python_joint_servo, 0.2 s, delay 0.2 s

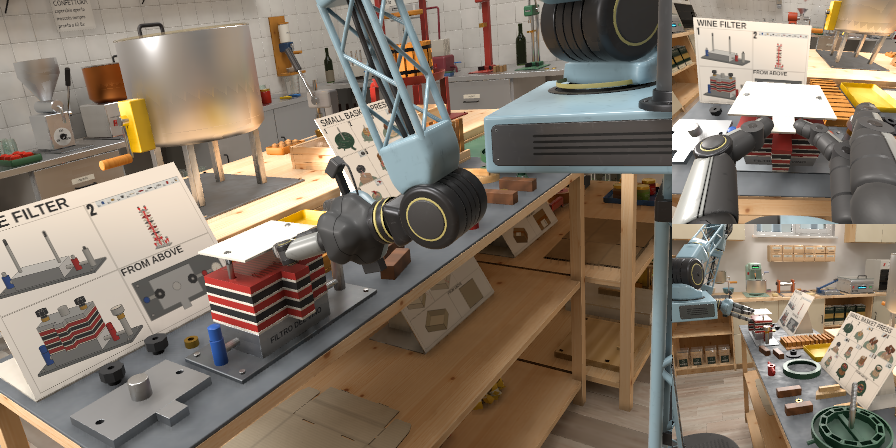R joints -54 54 20 135 75 -91 93, 436 351 173, 95 -14 -29, -14 -99 0, 25, tips 0 -26 175, 30 102 174, 0 23 177, -30 95 176. Torso joints 659. Base. Camera -110 1036 472, 54 -79 -30, -84 -52 -13
arm.servo_j([-0.938, 0.949, 0.354, 2.364, 1.304, -1.589, 1.624])
arm.gripper.move(0.025)
arm.move_thumb(0.000, -0.026, 0.175)
arm.move_index(0.030, 0.102, 0.174)
arm.move_middle(0.000, 0.023, 0.177)
arm.move_ring(-0.030, 0.095, 0.176)
torso.move(0.659)
base.move(0.000, 0.000, 0.000)

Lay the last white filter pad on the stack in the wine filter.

arm.servo_j([-0.944, 0.998, 0.340, 2.343, 1.287, -1.597, 1.650])
arm.gripper.move(0.010)
arm.move_thumb(0.000, -0.005, 0.167)
arm.move_index(0.030, 0.109, 0.169)
arm.move_middle(0.000, -0.009, 0.162)
